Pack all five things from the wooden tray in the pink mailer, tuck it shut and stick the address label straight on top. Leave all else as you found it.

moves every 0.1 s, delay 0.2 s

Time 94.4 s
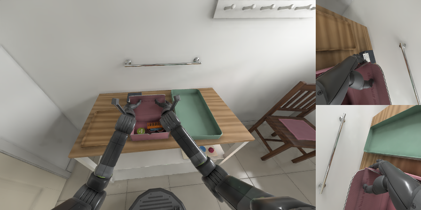C543 R502607372435510575568552552080t515532624i522604625m504650606r483641601l460623585e562628273 L470606369550509586576448462081t515468624i520394624m504351606r483358601l462380589e438630257 E495542

R497516477515500501500i495506497l505502497 L505517478514500501500
R498520479514500500500i493506497l503501499e502510462 L505522480513500502500e508508460
R499521483511498497500i492504497l500499502e507506470 L505522484510502504500e503504467
R500519488506494492500i492502498l496496505e516501483 L504519488504506509500e486500481
R502516492501491488500i502493503l495497503e520498492 L502516493499509512500i500502501l498494493e470496495
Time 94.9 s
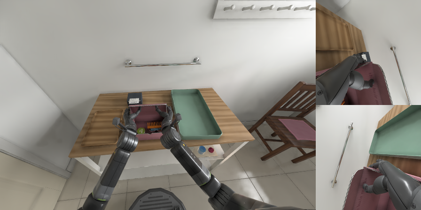C543 R503611362435490575567538564082t515532624i521609623m504650606r483641601l465625582e565634257 L471611359550490586578462451081t515469624i521394624m504351606r483358601l463380589e439635240 E495542

R502512494499489486500i505489505l494497503e521497496 L501513495496511513500i500504502l498493491
R503509495498489485500l498500500e524495502 L499510495495511514500i500506502l499494492
R503508495498489484500i502492503l501501499 L499509495495512515500l500499498
R503507495498489484500 L499509495495512515500i496506502l501502503
R504507496498489484500 L498508495495511516500i495506502l501503504
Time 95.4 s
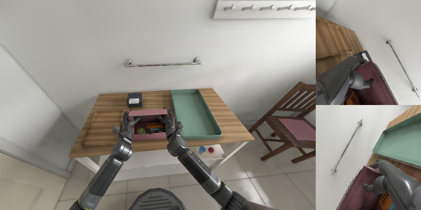C543 R504618356423502564563520575079t515533624i523604625m504650606r483641601l459622586e576633253 L472618353563502578576480439080t515467624i523395624m504351606r483358601l461374581e423633236 E495542

R504507496498489484500 L498508495495511516500i494506502
R504506496498489483500 L499508495494511516500i495504501
R504505496498489483500i499496501e531475523 L498507495494511516500i497502500
R505504496498489484500e530472524 L498506495494511516500i501498500
R506503497497488484500e527471524 L497505496493512515500i504495499
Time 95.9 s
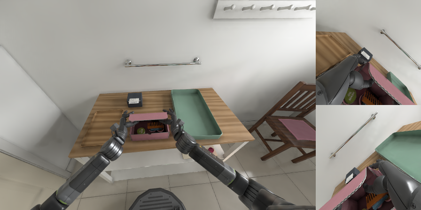C543 R505622353417528548551505586077t515533624i524602626m504650606r483641601l461623585e593624262 L470622350572527563567495426078t515467624i518397625m504351606r482358601l462376584e403623242 E495542

R507502497496488484500e523470523 L496504496493512514500i507492497
R507503496497489485500e520471520 L494503496494512515500i508493497
R506505496500489485500 L494505494497512515500i506495498
R506507495502490487500 L495507493500510513500i501497499
R507509494505491490500 L496508494504508511500i496501500
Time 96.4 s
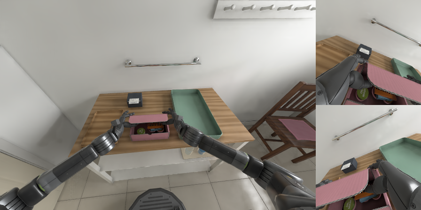C543 R508625351420551530534498594076t515533624i524599626m504650606r483641601l461623585e606609274 L469625347573550546552502415080t515467624i523393624m504351606r483358601l462376584e388608251 E495542

R505509495505494494500 L497507495505506508500i494504501
R503506497503497497500
Li497506502
Li497506502
Li497506502
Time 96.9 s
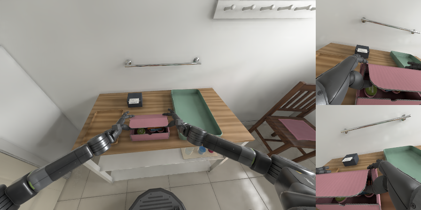C543 R510629348426564523518486597077t515533624i526601626m504650606r483641601l461623585e611604275 L466629344568563537537514408081t515467624i522393623m504351606r483358601l462376584e384603251 E495542

R501501500 Li497506502
Li498506502
R501498499499500499500 Li499506502
R503493495497498495500 Li501504501
R504487492494494490500 Li502500500
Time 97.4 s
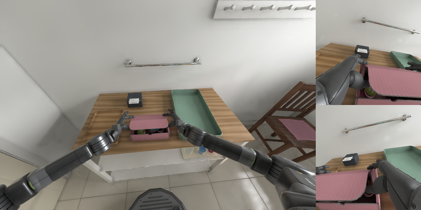C543 R511629348426564522517486597077t515533624i525600626m504650606r483641601l461623585e611604275 L466629344568563537537514408078t515467624i519397625m504351606r483358601l462376584e384603251 E495542

R505484492492489484500 Li503494498
R507484496490486481500 Li503489496
R510484499487484481500 Li501491497
R513483503484482484500 Li499491497
R515481508482482489500 Li498498499
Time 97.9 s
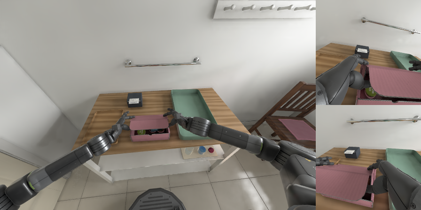C543 R513625345437577509504492600076t515533624i524599626m504650606r483641601l461623585e614590284 L466629344568563537537514408078t515467624i522398625m504351606r483358601l462376584e384603251 E495542

R512481513479483496500 Li499502501
R502482519477486503500 Li499505502
R489485524476490510500 Li499507502
R479490525477493515500 Li498508503
R473497525478494517500 Li498508502
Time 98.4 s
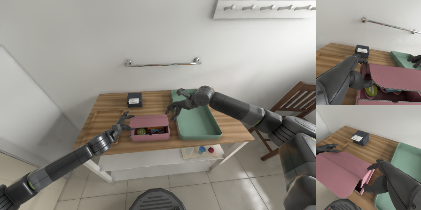C543 R520616349457582461473529592076t515533624i524598626m504650606r483641601l461623585e610575297 L466629344568563537537514408081t515467624i522392624m504351606r483358601l462376584e384603251 E495542

R470507523480494518500
R469514519483494519500 Li499506502
R472518513486495517500 Li499506502
R477518507490496514500
R485518499494497509500 Li499504501
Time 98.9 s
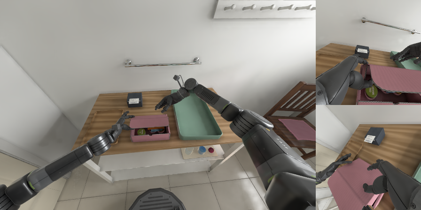C543 R505615360445544429449550570076t515533624i524598626m504650606r483641601l461623585e584583309 L466629344568563537537514408079t515467624i521397625m504351606r483358601l462376584e384603251 E495542

R492516494497499505500 Li499500500
R497513492499500503500 Li500497499
R499511492500501502500 L501499497499502501500
L498494495497505504500i500497499
R501502497 L495488494494508508500
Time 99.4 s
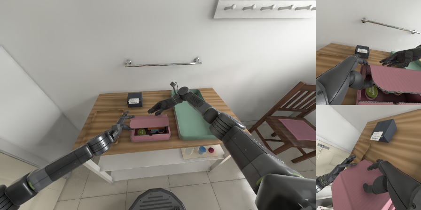C543 R497623360444527422437548561076t515533624i524598626m504650606r483641601l461623585e570589311 L467629344568563537537514408079t515468624i521396625m504351606r483358601l462376584e384603250 E495542

R501500499501500500500 L493485494491512513500i500499500
L493484494488515517500
L492482495486516518500
L491480495483517516500
L489475492480516511500
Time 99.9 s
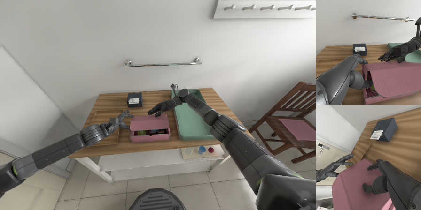C543 R497625359443526422437547562076t517533624i524598626m504650606r483641601l461623585e570590310 L464625341562576521522508403080t515467624i521394624m504351606r483358601l462376584e378588258 E495542

L492467487478514504500
L504460477478510498500e501475514
L517457469479505493500e503482512
L526457465480500490500e503487509
L531461465482498487500
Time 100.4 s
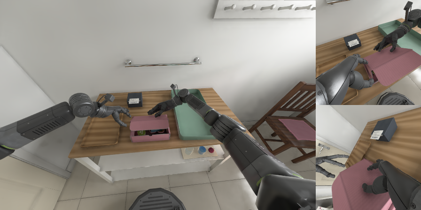C543 R497625358443526422437547562077t518532624i524598626m504650606r483641601l461623585e571590310 L459610333547584474494473404080t515467624i521394624m504351606r482358601l462376584e377570268 E495542

L535470465483499482500
L537482468484501478500
L538494472486502476500
L538503475487502474500
L538508478489503474500
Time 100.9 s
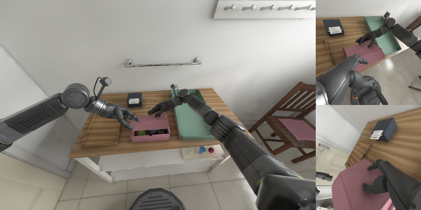C543 R497625359443526422437547562076t518533624i524598626m504650606r483641601l461623585e570590310 L476592314566556450482447417080t515467624i521394624m504351606r483358601l462376584e378569271 E495542

L535509480490502475500
L527507485493501480500
L518504490495501487500
L509502494
hold
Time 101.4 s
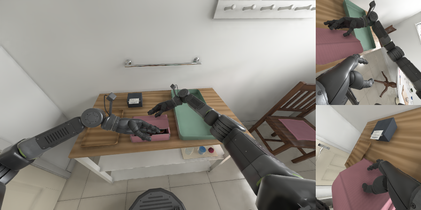C543 R497625359443526422437547562076t518533624i524598626m504650606r483641601l461623585e570590310 L494594304579515440456446428080t515467624i521394624m504351606r482358601l462376584e383586268 E495542

L500499499
hold
L502499501
L506499505
L510500510500499500500
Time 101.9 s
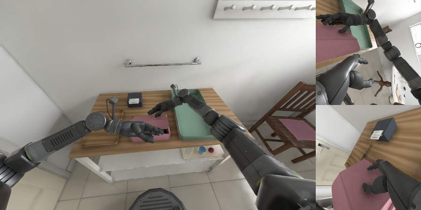C543 R497625359443526422437547562076t518533624i524598626m504650606r483641601l461623585e570590310 L497595302579507439451447430080t515467624i521394624m504351606r482358601l462376584e384589268 E495542

L510501512e508501512
L508503511e507501510
R500499498500500500500 L504505509
R500499498 L501507506
L499509504r501500500
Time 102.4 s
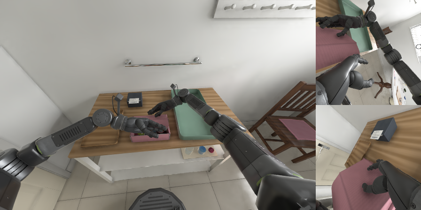C543 R497624358443526422437547562076t518533624i524598626m504650606r483641601l461623585e571590310 L501595308580507440452447430080t515467624i521394624m504351606r482358601l462376584e387589272 E495542

L499509504r502497497
L500510504r503495494
L500511504502500500500r503493492
L499514505503501500500r503493492
L498517505504501501500r502491489
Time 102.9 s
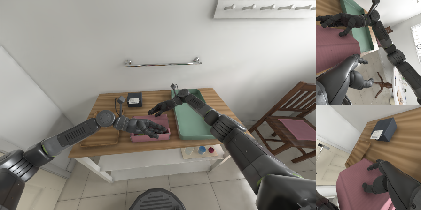C543 R497624359443526422437547562075t518534624i524598626m504650606r483641601l461623585e571590310 L501600310579507440452447430080t515467624i521394624m504351606r484361603l462376584e389592273 E495542

L498518506506501501500r501490488
L497519506507502501500r499491490
L497519508509503502500r497495495
L496519508511503502500r496498498
L494518506514504502500r495500501
